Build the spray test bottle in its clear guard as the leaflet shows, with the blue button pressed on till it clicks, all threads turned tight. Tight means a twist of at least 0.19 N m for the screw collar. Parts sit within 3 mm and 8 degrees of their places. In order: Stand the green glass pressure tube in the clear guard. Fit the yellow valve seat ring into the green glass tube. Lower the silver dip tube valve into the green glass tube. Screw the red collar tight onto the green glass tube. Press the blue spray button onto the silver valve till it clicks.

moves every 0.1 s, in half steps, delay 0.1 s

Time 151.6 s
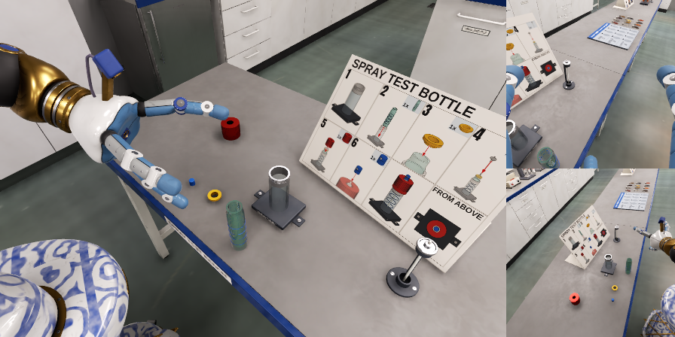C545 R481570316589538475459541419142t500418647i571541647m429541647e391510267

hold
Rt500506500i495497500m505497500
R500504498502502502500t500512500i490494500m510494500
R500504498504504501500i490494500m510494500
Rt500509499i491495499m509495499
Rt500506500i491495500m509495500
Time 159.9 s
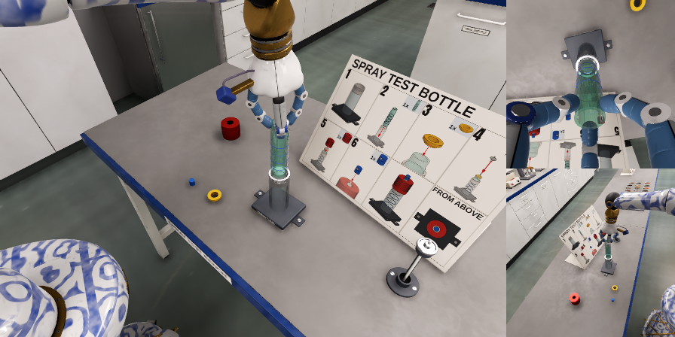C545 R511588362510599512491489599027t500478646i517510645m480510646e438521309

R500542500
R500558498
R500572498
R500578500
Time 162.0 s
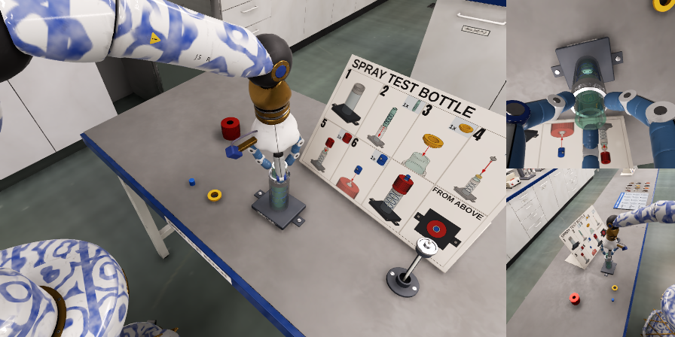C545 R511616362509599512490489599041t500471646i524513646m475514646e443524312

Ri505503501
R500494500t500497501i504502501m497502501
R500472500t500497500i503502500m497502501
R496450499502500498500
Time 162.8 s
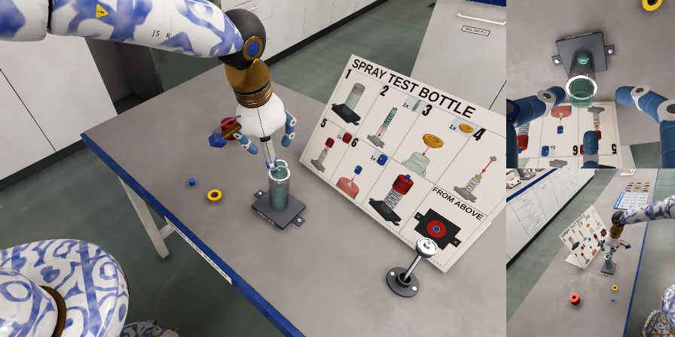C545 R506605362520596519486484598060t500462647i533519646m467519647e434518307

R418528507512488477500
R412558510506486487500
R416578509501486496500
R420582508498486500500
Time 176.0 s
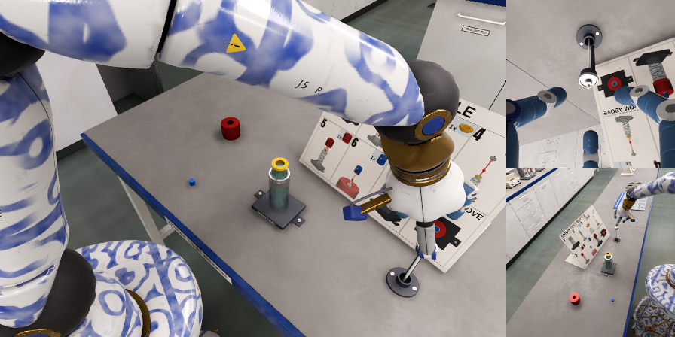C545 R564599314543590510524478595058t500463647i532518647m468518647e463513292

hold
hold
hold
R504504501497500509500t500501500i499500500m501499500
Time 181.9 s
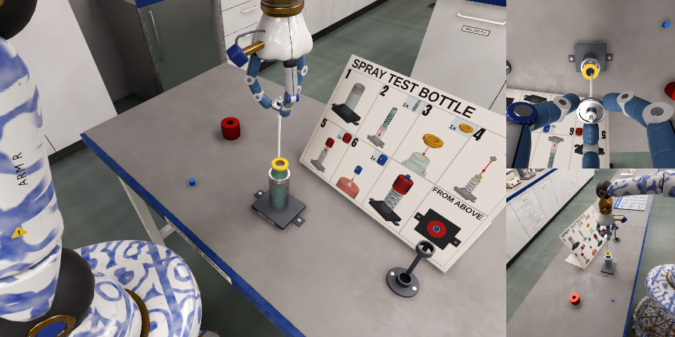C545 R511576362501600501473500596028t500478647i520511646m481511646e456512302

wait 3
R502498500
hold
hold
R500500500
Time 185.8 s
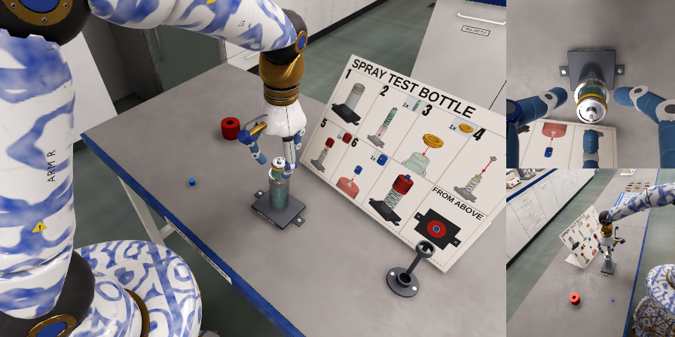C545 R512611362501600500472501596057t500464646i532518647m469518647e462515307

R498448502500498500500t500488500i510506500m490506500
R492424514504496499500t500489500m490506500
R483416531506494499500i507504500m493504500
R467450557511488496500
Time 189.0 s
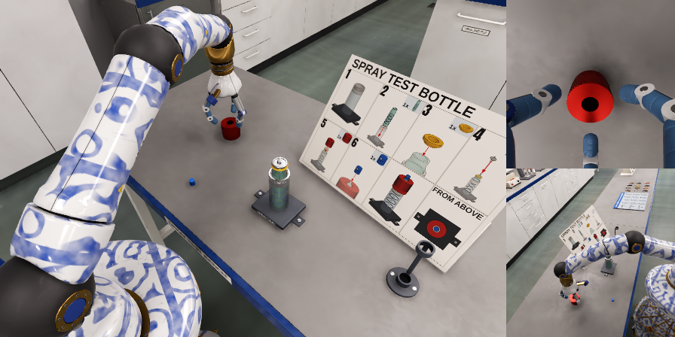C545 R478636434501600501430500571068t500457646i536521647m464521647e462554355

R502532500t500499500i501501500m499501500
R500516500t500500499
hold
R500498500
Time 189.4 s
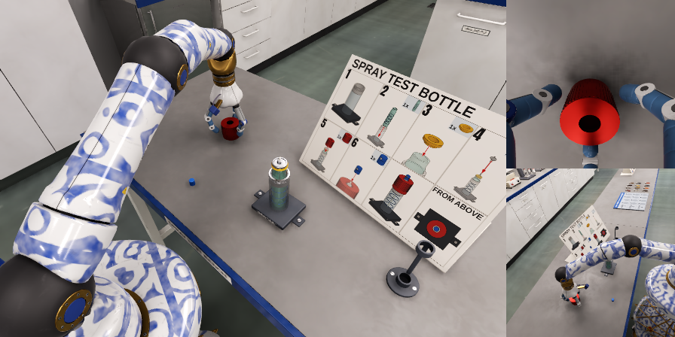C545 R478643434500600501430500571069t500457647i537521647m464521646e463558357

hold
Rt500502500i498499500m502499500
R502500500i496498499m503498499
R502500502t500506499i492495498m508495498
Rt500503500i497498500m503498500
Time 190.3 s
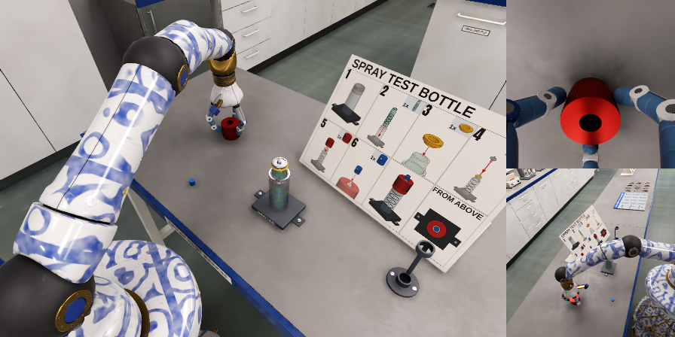C545 R478643434501600501430500571056t500464647i531518646m469518646e463558357

Rt500501500i500499500m501500500
Rt500504498i494497498m505497498
Rt500508497i489493496m511494496
Rt500512497i485492495m514491495
Rt500511497
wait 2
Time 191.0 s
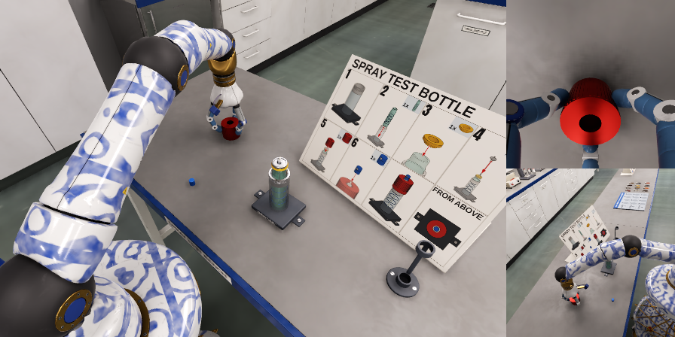C545 R478643434501600501430500571050t500466646i528517646m471516646e463558357

R502476498m514493496
R505452491502496500500i487492496
R513432469508484497500
R521424447515472493500
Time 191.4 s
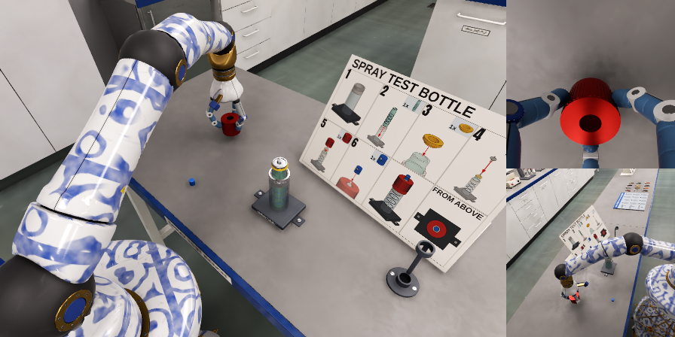C545 R479637433501600502428499569050t500466646i528517646m472517646e463555356

R528420432523466490500
R531424423528462485500
R533428421527460479500
R533430421526460475500
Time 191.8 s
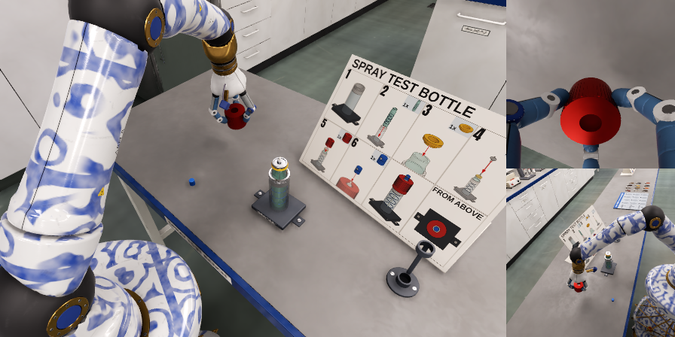C545 R485621420508597521413497548050t500466646i529517646m472517646e464532337

R531432423524462473500
R533432421517462473500
R534436419506462475500
R536444418490460477500
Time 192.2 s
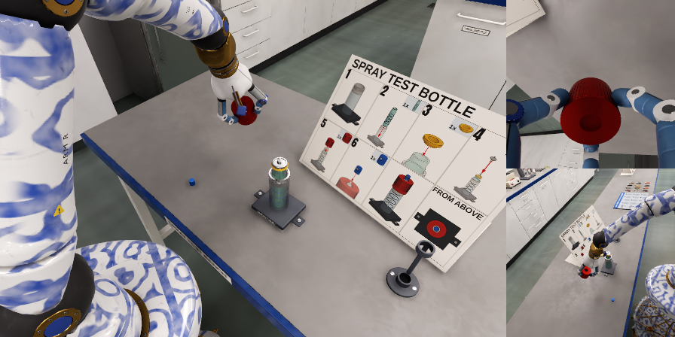C545 R492607404518590539403510523050t500466646i529516646m472517646e459516313

R540454416475458484500
R541464413464456492500i486492495m512492495
R545476409459452499500
R545484409460450503500
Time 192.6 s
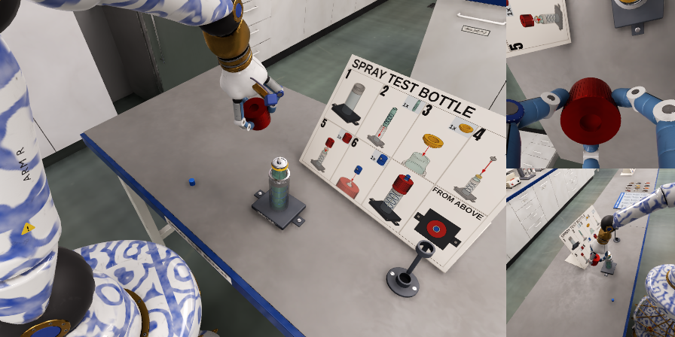C545 R500598386518594529403522489050t500466646i529516646m472517646e454511301

R547490408461448509500
R543496411464450513500
R536500427470460515500
R525500449478472514500
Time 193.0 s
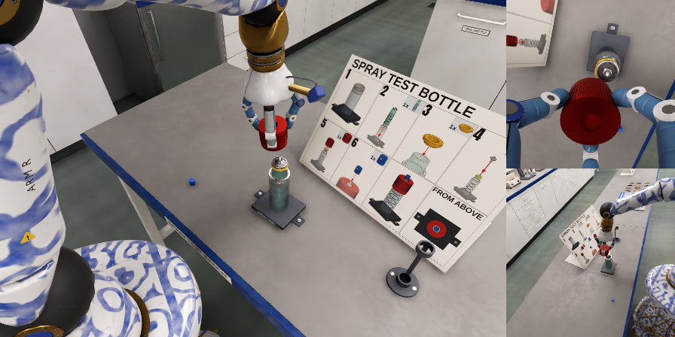C545 R509597367506599508413509451050t500466646i529516646m472516646e458512298

R514500473487484508500
hold
hold
hold
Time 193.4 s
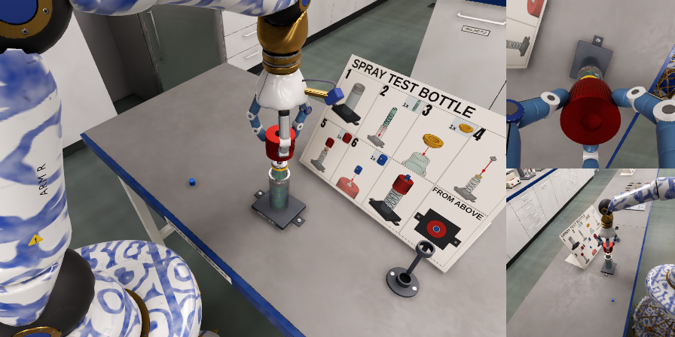C545 R512597362501600501418501443050t500466646i529516646m472516646e463513299

R502518502
R500538502500500502500
R500552500
R500554498
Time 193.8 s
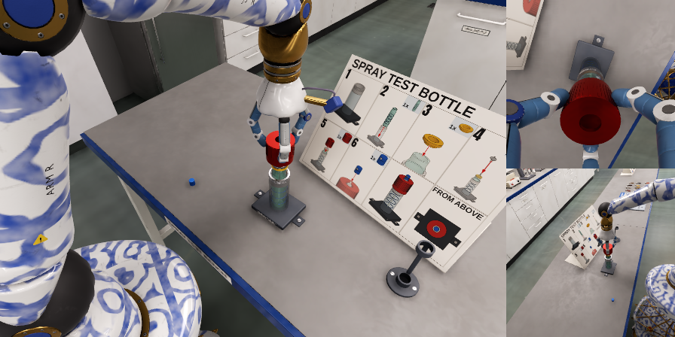C545 R512602362500600501418501443050t500466646i529516646m472516646e464514300

R500548498
R500540500
R500528500
R500516500
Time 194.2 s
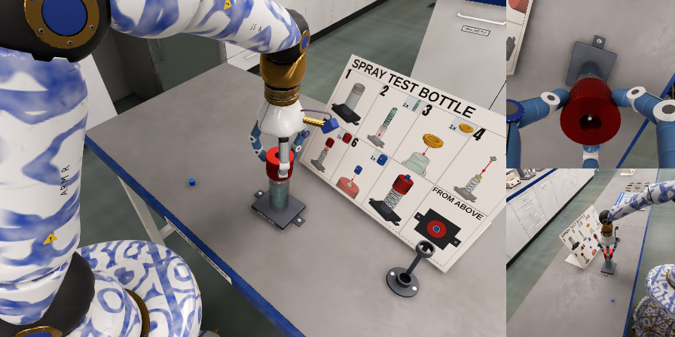C545 R512612362500600501418500443050t500466646i529516646m472516646e468516301

R500506498
hold
hold
R500502500500532500500
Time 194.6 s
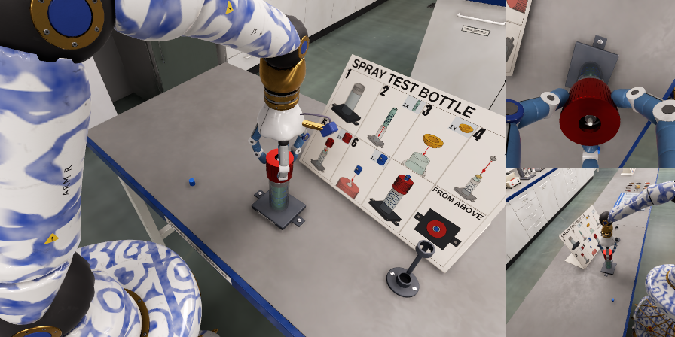C545 R512613362500600501418501443050t500466646i528516646m471516646e468516301

R500502500498568502500
R500502500498594502500
R500502500498608500500
R498502500500616500500
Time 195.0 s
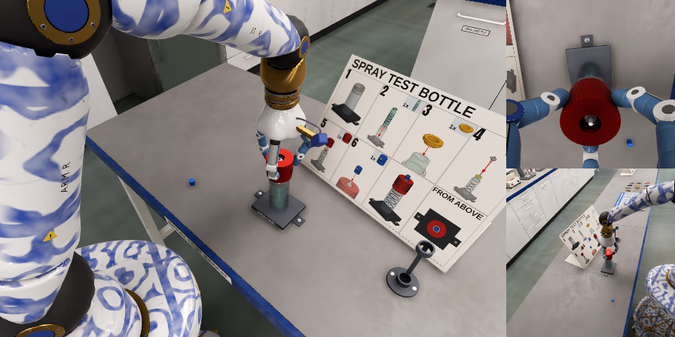C545 R512613362500600501401500489050t500467646i528516646m471517646e467516303

R498502500500618502500
R500502498498618502500
R500502498498618502500
R500502498498618500500
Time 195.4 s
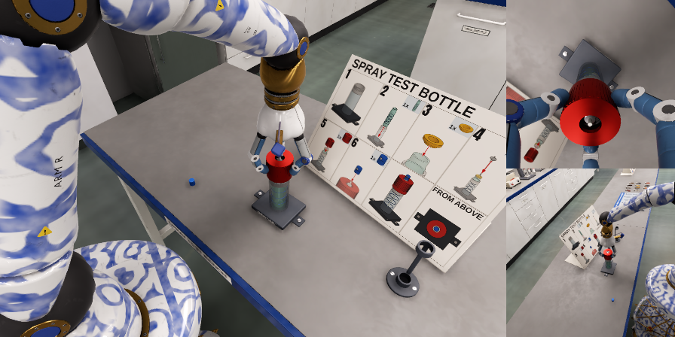C545 R512613362500600501425499566050t500467646i528516646m471517646e465515305

R502502498498618500500
R502502498498618502500
R502502498500616502500
R502502500500616500500
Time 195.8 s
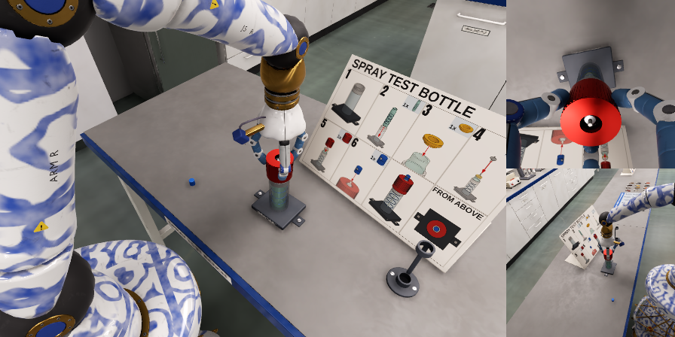C545 R512613362500600501499499600050t500467646i528517646m472517646e463515307

R502502500498618500500
R500502500500618502500
R500502498500618500500i485494495m512490496
R500502498500618500500
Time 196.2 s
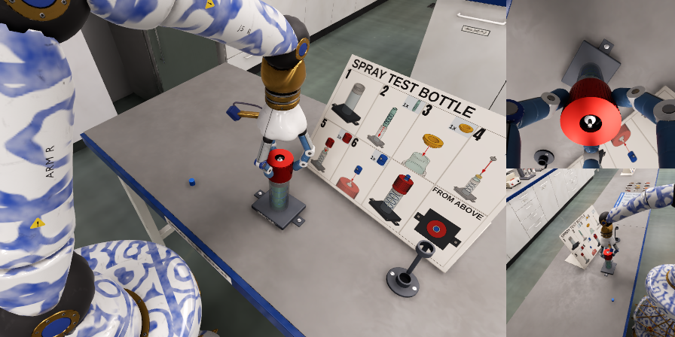C545 R512613362500600501573499568050t500467646i529516646m472517646e461515309

R500502498498618500500
R500502498498616502500
R500502498500616502500
R500502498500618500500
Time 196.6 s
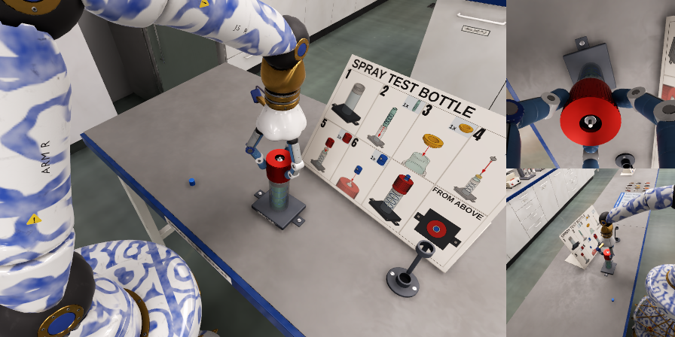C545 R512613362500600501600501492050t500467646i528517646m472516646e459515310

R500502498498618500500
R500502498498618502500
R500502498498618500500
R500502498498618500500
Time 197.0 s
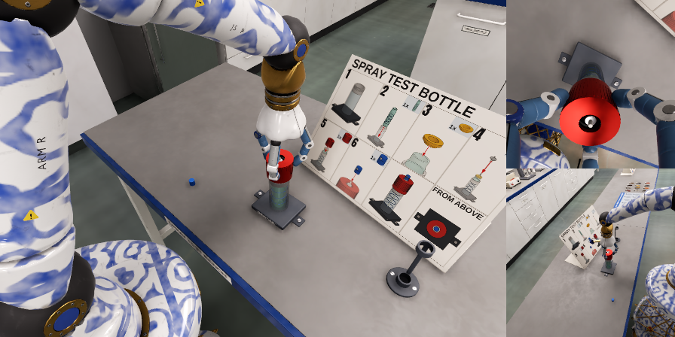C545 R512613362500600501561501421050t500466646i528517646m472516646e458515312

R500502498500616500500
R500500498500616500500
R498500498498614500500i487493496m513493496e485504517
R498502500498604502500
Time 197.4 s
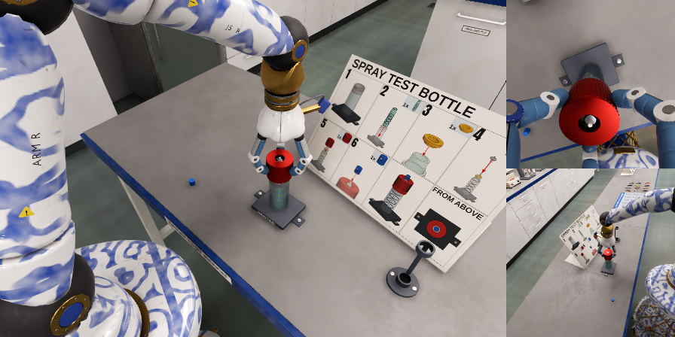C545 R512613362500600501482501402050t500466646i528516646m471515646e455516314

R500500500500584500500
R500500500500550500500
hold
hold
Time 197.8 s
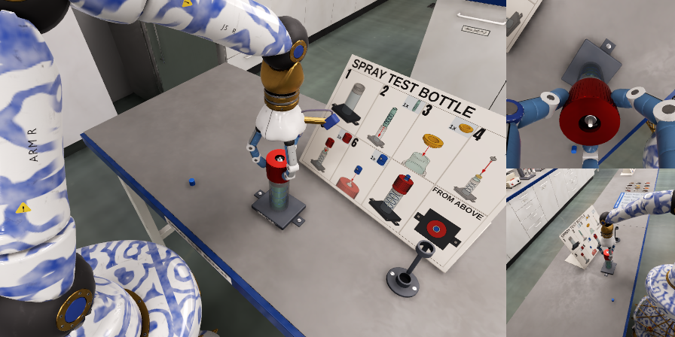C545 R512613362500600501437501422050t500466646i528516646m471516646e453516317

R500500498500500500500
R500502500t500508498i490495497m510494497
Rt500503499i497498499m503498499
R502500500500492500500t500499500i501500500m499500500
R502500500500464500500t500499500i501501500m499501500
R500500500500434500500t500498500i502501500m499501500
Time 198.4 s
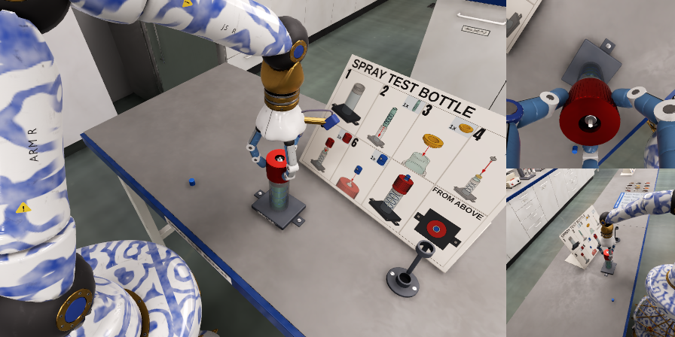C545 R512613362500600501438501421052t500465646i529517646m470516646e453516317

R500500500500408500500t500498500i502501500m499502500
R500500500500392500500t500496500i503501500m497502500
R502500500502384500500t500497500i503501500m497502500
R500500500502382500500i503501500
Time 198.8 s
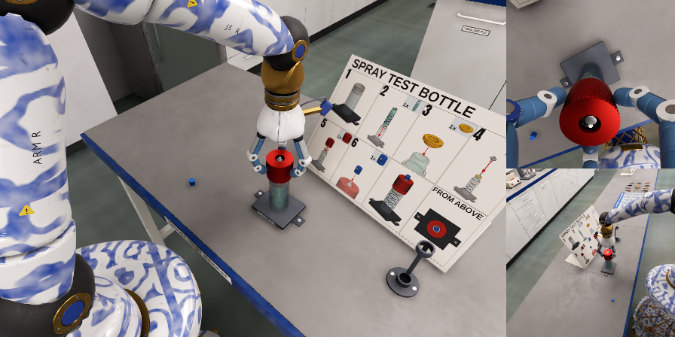C545 R512614362500600501494501400057t500463646i531518646m468518646e455516315

R500500498502382500500
R500500500500382500500
R500500500500382500500
R500500500502382500500
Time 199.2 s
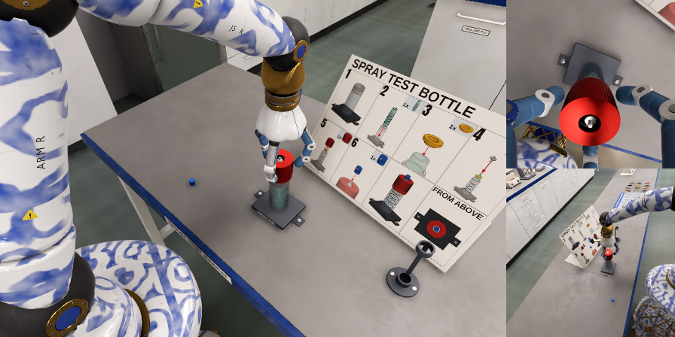C545 R512614362500600501571501430062t500461646i534519646m466519646e457516313

R500500498502384500500
R500500498502384500500
R500500500500384500500
R500498500500382500500
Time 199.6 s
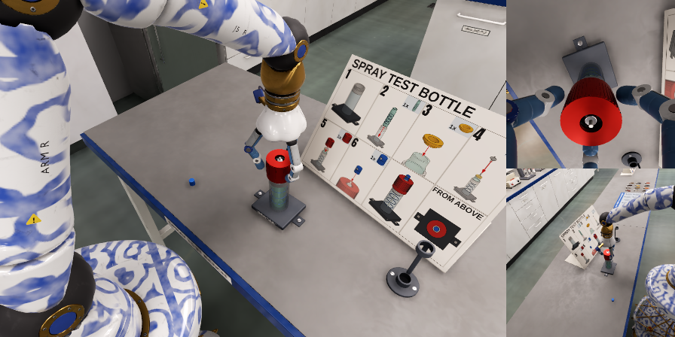C545 R512614362500600501600500506062t500461646i534519646m466519646e459515310

R500498500502382500500
R500500500502382500500
R500500500500382500500
R500500500500384500500
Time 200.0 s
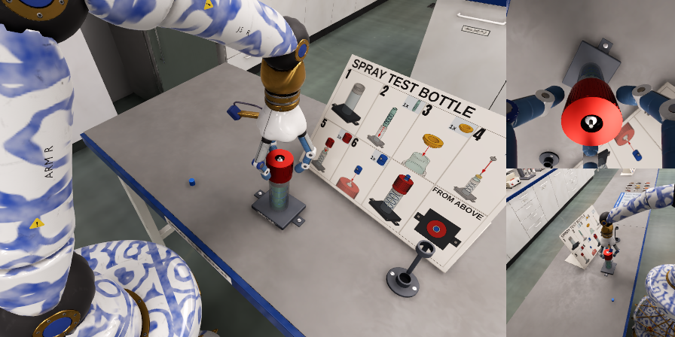C545 R512614362500600501561499579062t500461646i534519646m466519646e461515308

R502500500502384500500
R500500500502382500500
R500500500500382500500
R500500500500382500500
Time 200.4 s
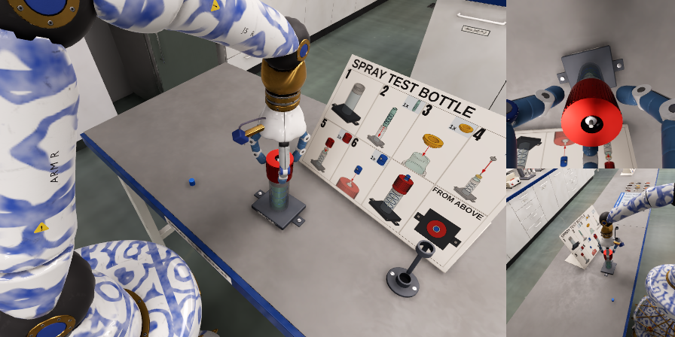C545 R512614362500600501482499598062t500461646i534519646m466519646e463516307

R500500500502384500500
R500500500502384500500
R500500500502382500500
R500500500502382498500t500502500i498499500m502499500
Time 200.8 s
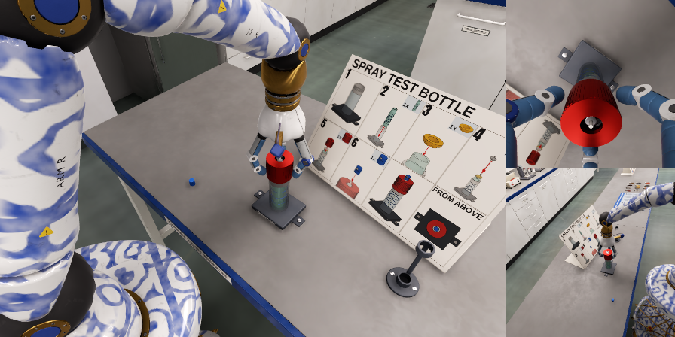C545 R512614362499600501414499552062t500461646i534519646m466519646e466516305

R500500500502384498500t500505500i496498500m504498500
R500498500500384500500
R500500500500396500500t500505500i496498500m504498500
R500500500502416500500t500505500i497498500m504498500
